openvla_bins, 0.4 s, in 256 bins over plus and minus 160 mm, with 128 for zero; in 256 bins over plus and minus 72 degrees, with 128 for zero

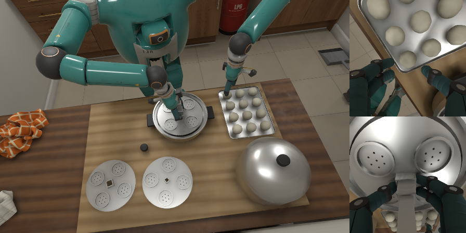R 20 -20 844, 34 44 83, -10 -86 50, 28, tips 0 -25 145, 12 20 146, -12 20 146. L 234 -125 889, 7 50 87, -41 81 -43, 46, tips 0 32 145, 12 -31 146, -12 -31 146. Base. Camera 805, -7 -50 -86

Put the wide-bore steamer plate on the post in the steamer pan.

129 129 130 128 128 128 26 128 128 128 128 128 128 128 128 128 128 128 128 128 128 128 94 128 128 128 128 128 128 128 128 128 128 128 128
